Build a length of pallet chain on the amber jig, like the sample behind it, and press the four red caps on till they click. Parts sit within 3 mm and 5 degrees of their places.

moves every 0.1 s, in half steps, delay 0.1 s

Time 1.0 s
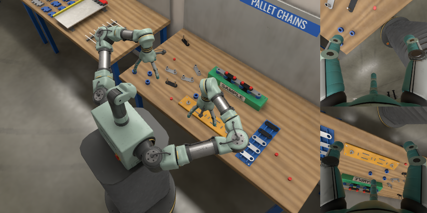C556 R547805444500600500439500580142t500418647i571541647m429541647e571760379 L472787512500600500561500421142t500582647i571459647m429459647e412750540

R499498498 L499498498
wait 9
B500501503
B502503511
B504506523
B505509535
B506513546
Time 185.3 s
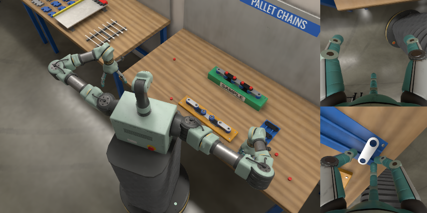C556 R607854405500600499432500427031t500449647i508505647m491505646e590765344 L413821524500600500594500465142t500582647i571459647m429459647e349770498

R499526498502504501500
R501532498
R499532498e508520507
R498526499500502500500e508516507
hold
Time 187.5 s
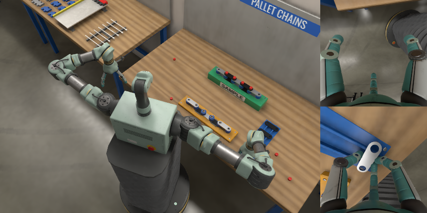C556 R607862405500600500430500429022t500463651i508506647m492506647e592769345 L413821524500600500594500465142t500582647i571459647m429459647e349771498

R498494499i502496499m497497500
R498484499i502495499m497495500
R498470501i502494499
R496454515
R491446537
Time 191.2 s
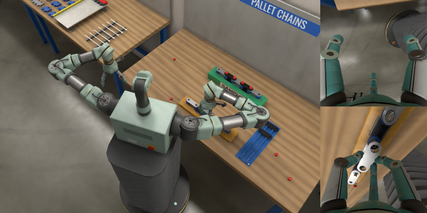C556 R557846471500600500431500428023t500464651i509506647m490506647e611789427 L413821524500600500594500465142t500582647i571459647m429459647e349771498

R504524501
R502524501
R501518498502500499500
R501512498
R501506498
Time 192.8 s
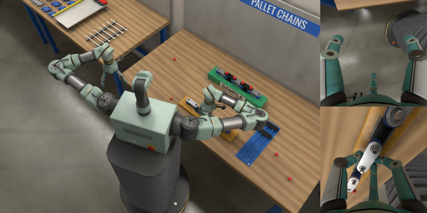C556 R558853472500600501431501428024t500461651i509506647m491506647e611793426 L413821524500600500594500465142t500582647i571459647m429459647e349771498

Rt500492500m503498500
Rt500492499i499497499
Rt500493499i499497499m501497500
Rt500493499i500497499m499497499
hold
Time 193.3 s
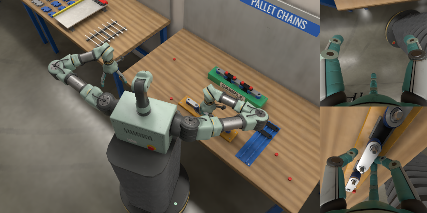C556 R558853472500600501431501428029t500450650i508505647m493505647e611793426 L413821524500600500594500465142t500582647i571459647m429459647e349771498

hold
R500484500
R501470498
R507454498
R519450491
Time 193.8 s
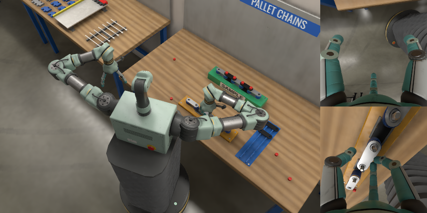C556 R558850472500600501431501428032t500446650i508503647m491503647e611792426 L413821524500600500594500465142t500582647i571459647m429459647e349771498

R547454481t500496498i500503500m500502500
R577466466t500498498i500503500
R602478457t500499498
R615488450t500503499
R619494449498500499500t500504499
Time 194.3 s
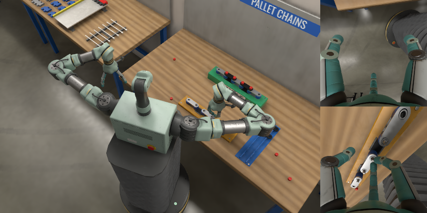C556 R569843468500600501431501428034t500444648i508505646m492505646e614785413 L413821524500600500594500465142t500582647i571459647m429459647e349771498

R621500450t500505499
R620504452
R620506452
R618508451
R619510449
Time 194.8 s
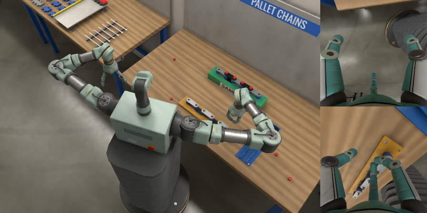C556 R598844456500600500431500428031t500449647i508505646m491505647e613780389 L413821524500600500594500465142t500582647i571459647m429459647e349771498

R619514449
R618516451
R616518453
R614522452
R605526456499498498500
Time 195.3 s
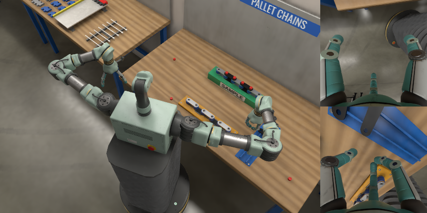C556 R625847446500600500431500428031t500449647i508505646m491505647e611777378 L413821524500600500594500465142t500582647i571459647m429459647e349771498

R590528462
R564524473
R539520482
R517512492
hold
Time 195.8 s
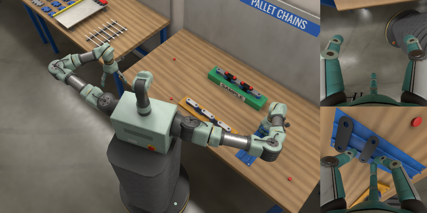C556 R641853440500600500431500427031t500449647i508505646m491505647e611778378 L414821524500600500594500465142t500582647i571459647m429459647e349771498

hold
hold
hold
hold
R496496499
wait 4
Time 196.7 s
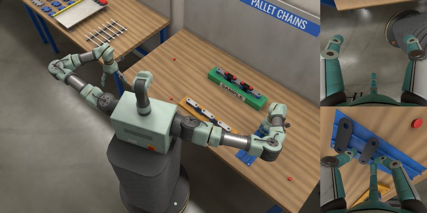C556 R641854440501600500431500427031t500449647i508505646m491505647e611778378 L414821524500600500594500465142t500582647i571459647m429459647e349771498

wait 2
R496504499502502501500
R497514497
R497528497501502502500
R499536496499502502500
R499534498
R499526498500502500500
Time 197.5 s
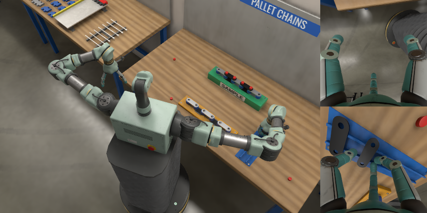C556 R641858440500600500430500428031t500449647i508505646m491505647e611779379 L413821524500600500594500465142t500582647i571459647m429459647e349771498

R498514499
hold
hold
hold
Rt500509500
Rt500503502
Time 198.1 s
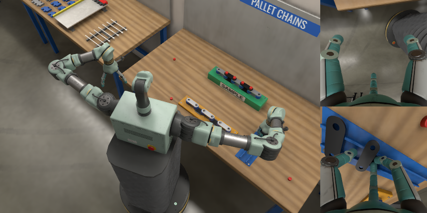C556 R641862440499600500430500429031t500449647i508505646m492505646e611780380 L413821524500600500594500465142t500582647i571459647m429459647e349771498

Rt500503502
Rt500503502
Rt500504502m499500501
Rt500504502
Rt500505501
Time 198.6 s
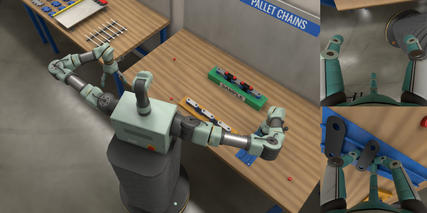C556 R641862440499600500430500429026t500456650i508505646m492505647e611780380 L414821524500600500594500465142t500582647i571459647m429459647e349771498

Rt500507501
Rt500508500m498500500
Rt500508500
Rt500509499
Ri501498500
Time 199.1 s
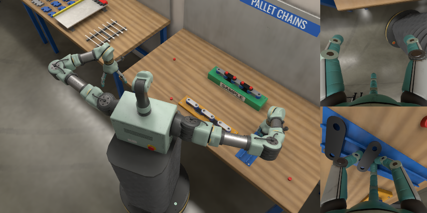C556 R641862440500600500430500429022t500463651i508506647m491506647e611780380 L414821524500600500594500465142t500582647i571459647m429459647e349771498

Ri502497500m498498500
R497496497i502495500m498497500
R497486497i502494500m498495500
R496472499i501494500m498494500
R484460504i500494499m499494500
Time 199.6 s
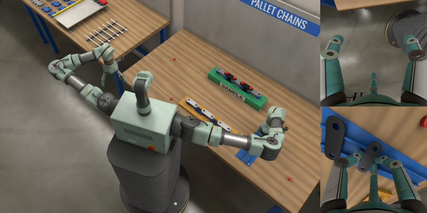C556 R641861439499600500430500429023t500464651i509506647m491506647e611779380 L414821524500600500594500465142t500582647i571459647m429459647e349771498

R469454507
R437454515
R411454520
R388458528
R381464528
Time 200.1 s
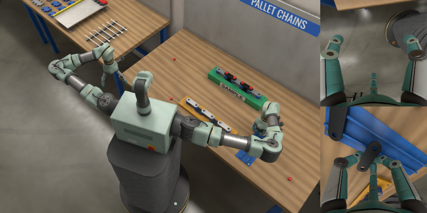C556 R632853442500600500430500429023t500464651i509505647m490505648e610777377 L414820524500600500594500465142t500582647i571459647m429459647e349771498

R379468529
R379472529
R376474530
R376478530
R375480530
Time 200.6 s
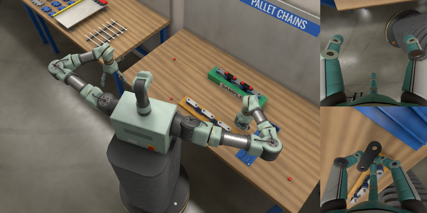C556 R603846449500600500430500429023t500464651i509505647m490505648e611777378 L413821524500600500594500465142t500582647i571459647m429459647e349771498

R377482529e517514570 Le502500501
R377484529
R379488529
R388496528
R401502523
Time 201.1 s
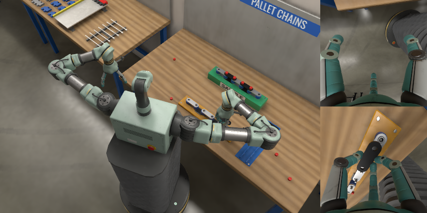C556 R577843455500600500430500429023t500464651i509505647m490505648e614781394 L413821524500600500594500465142t500582647i571459647m429459647e349770498

R430508517
R456510508
R479508502
hold
hold
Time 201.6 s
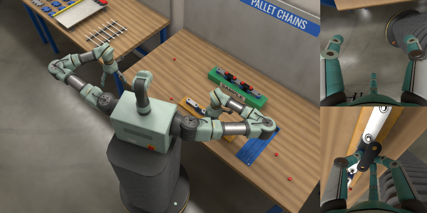C556 R564845458500600500430500429023t500464651i509505647m490505648e614786409 L413821524500600500594500465142t500582647i571459647m429459647e349771498

hold
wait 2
R502498499
hold
hold
R501498498
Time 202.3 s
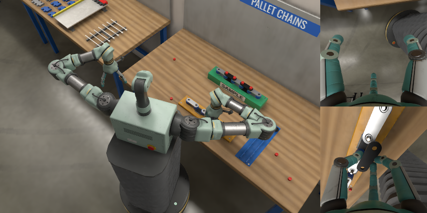C556 R564845459499600500430500429023t500464651i509505647m490505648e614786409 L413821524500600500594500465142t500582647i571459647m429459647e349771498

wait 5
R508498502497500503500
R517500507494498507500
R526500512491498510500
R524502511491498510500
R518502509
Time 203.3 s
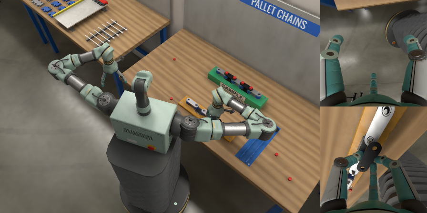C556 R566846459497600498430496428023t500464651i509505647m490505648e614786408 L413821524500600500594500465142t500582647i571459647m429459647e349771498

R509504505
R502504501
R499506498500500500500
R499506498
R499508498
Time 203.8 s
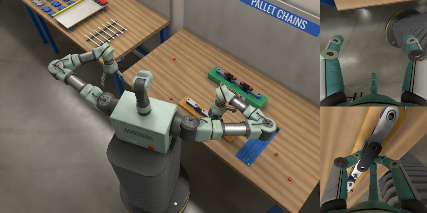C556 R569847461493600494431491428023t500464651i509505647m490505648e614786408 L413821524500600500594500465142t500582647i571459647m429459647e349771498

R501506498
R499508498
R501508498e501496502
R499510498
R501510498
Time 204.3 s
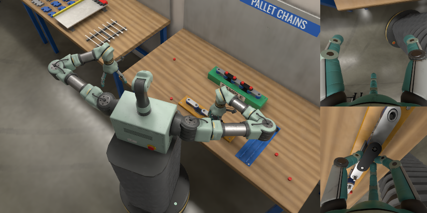C556 R569849461493600494431491428023t500464651i509505647m490505648e614787408 L413821524500600500594500465142t500582647i571459647m429459647e349771498

R499510498
hold
hold
hold
Rt500494499i499500499m502501498
Rt500492500
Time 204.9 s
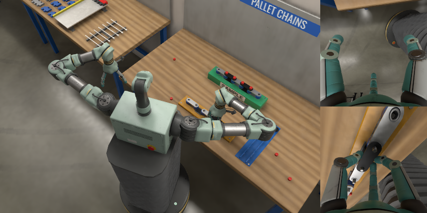C556 R569851461493600494431491428023t500464651i509505647m490505648e614787408 L413821524500600500594500465142t500582647i571459647m429459647e349771498

Rt500491500i499501499m503502499
Rt500490500m502501499
Rt500491499m500500501
Rt500492499i500499500m499499500
Rt500492499
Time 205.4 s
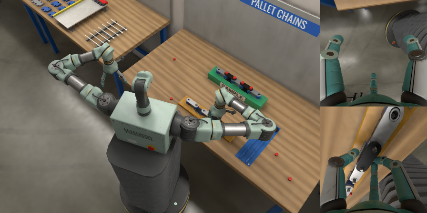C556 R569851461493600494431491428030t500451651i508506646m493506646e614787408 L413821524500600500594500465142t500582647i571459647m429459647e349771498

Rt500492498
Rt500492498
Rt500495499i501499501
Ri501498501
hold
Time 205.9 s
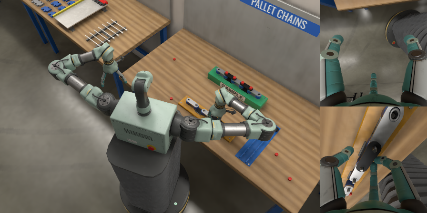C556 R569851461493600494431491428037t500440648i508505646m492505646e614787408 L413821524500600500594500465142t500582647i571459647m429459647e349771498

Ri500498500
R500496500i499498499
R500486500i500499499
R504472499
R520460495i501500499
R540456491i500500499
R574464488501500498500t500504500i500501500
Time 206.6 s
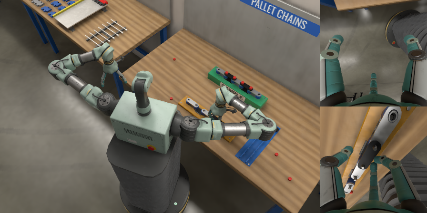C556 R570848461493600494431491428038t500439649i509504647m492505646e614785407 L413821524500600500594500465142t500582647i571459647m429459647e349771498

R604474485502500499500t500505499
R626486483503498497500
R632494482503498497500t500504499
R632502482t500505499i499500500
R632506482504500495500t500505499
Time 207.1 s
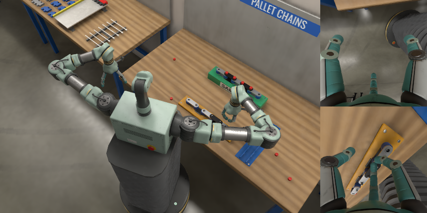C556 R592843459495600495431493428035t500444648i509505647m492505646e614781394 L413821524500600500594500465142t500582647i571459647m429459647e349771498

R632508482
R632510482504500495500
R632512484504500495500t500501500
R630516482504500495500
R630520484504500495500
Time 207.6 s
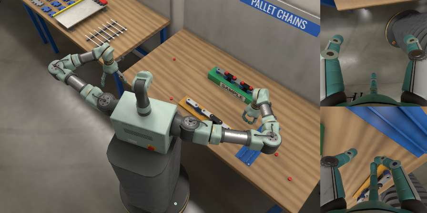C556 R618845456496600497431495428032t500449647i508505647m492505646e613780388 L413821524500600500594500465142t500582647i571459647m429459647e349771498

R628524483
R617526486504498495500
R601528488
R572526490
R543524494
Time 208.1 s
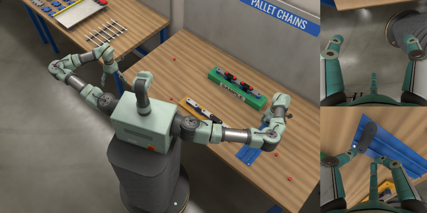C556 R648851453499600500432499427031t500449647i508505647m492505646e614782392 L414821524500600500594500465142t500582647i571459647m429459647e349771498

R520514495
hold
hold
hold
hold
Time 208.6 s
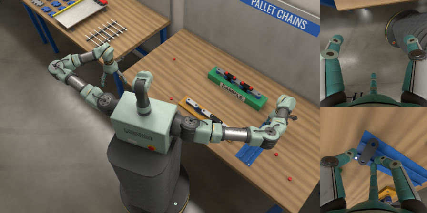C556 R655854452500600500432500427031t500449647i508505647m492505646e614783395 L413821524500600500594500465142t500582647i571459647m429459647e349771498

hold
R496496499
R496496501
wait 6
R497504497501502498500
R497514497501504498500
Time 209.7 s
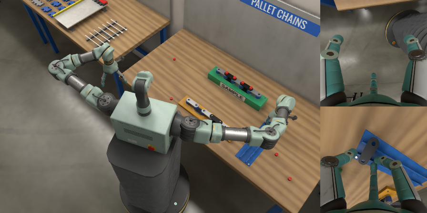C556 R654854452500600500432500427031t500449647i508505647m492505646e614783395 L414821524500600500594500465142t500582647i571459647m429459647e349771498

R497526497
R496532499500504500500e502502513
R498530499e500504513
R498524499
hold
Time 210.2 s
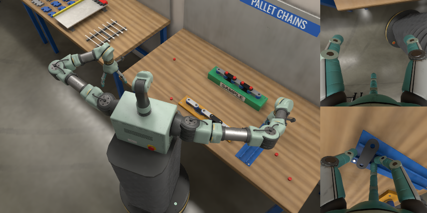C556 R654859452500600500430500429031t500449647i508505647m492505646e614784396 L414821524500600500594500465142t500582647i571459647m429459647e349771498

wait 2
Ri502500501
R498498499
Rt500510500i503500501
Rt500505501
Rt500503502i504500501
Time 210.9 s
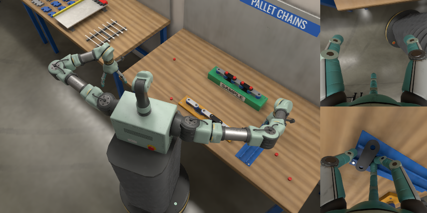C556 R654862452500600500430500429030t500451647i508505646m492505646e614785396 L413821524500600500594500465142t500582647i571459647m429459647e349771498

Rt500503502
hold
Rt500504502i504500502
Rt500504502i503500502
Rt500504502
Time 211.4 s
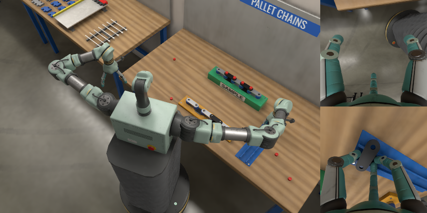C556 R654862452500600500430500429026t500458649i509505646m492505646e614785396 L413821524500600500594500465142t500582647i571459647m429459647e349771498

Rt500504501
Rt500506501i502500501
Rt500508500i502500500
hold
Rm500499501
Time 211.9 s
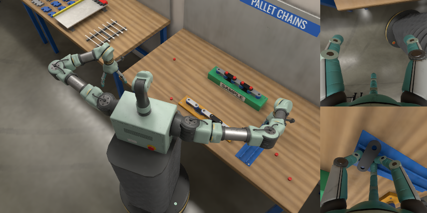C556 R654862452500600500430500429023t500462652i508505647m492506646e614785396 L413821524500600500594500465142t500582647i571459647m429459647e349771498

Ri503499500m500497501
R499496498t500505499i503498500m500495500
R499486498i503497500m500494499
R497472497i503496500m500493498
R485458502
R464450508i498500500m500500499
